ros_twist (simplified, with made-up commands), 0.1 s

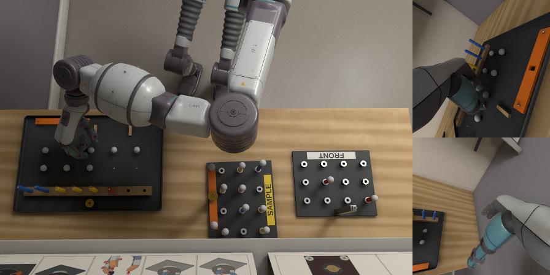R 735 -474 316, 0 0 -100, 98 -20 0, 119, tips 21 -14 152, 30 130 154, 6 130 155. L 690 -179 41, 20 39 -90, -96 27 -10, 15, tips 22 -33 153, 23 -83 155, 8 -54 93. Camera 854 236 1154, -26 -7 -96, -29 96 0

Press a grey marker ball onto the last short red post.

right_twist: {linear: {x: -0.001, y: -0.001, z: 0.000}, angular: {x: 0.00, y: 0.00, z: 0.00}}
right_gripper: {position: 0.119}
right_thumb: {thumb_x: 0.000, thumb_y: 0.000, thumb_z: 0.000}
right_index: {index_x: 0.000, index_y: 0.000, index_z: 0.000}
right_middle: {middle_x: 0.000, middle_y: 0.000, middle_z: 0.000}
left_twist: {linear: {x: -0.006, y: 0.002, z: -0.029}, angular: {x: 0.00, y: 0.00, z: 0.00}}
left_gripper: {position: 0.007}
left_thumb: {thumb_x: 0.000, thumb_y: -0.036, thumb_z: 0.000}
left_index: {index_x: 0.005, index_y: 0.018, index_z: 0.000}
left_middle: {middle_x: 0.000, middle_y: 0.000, middle_z: 0.000}
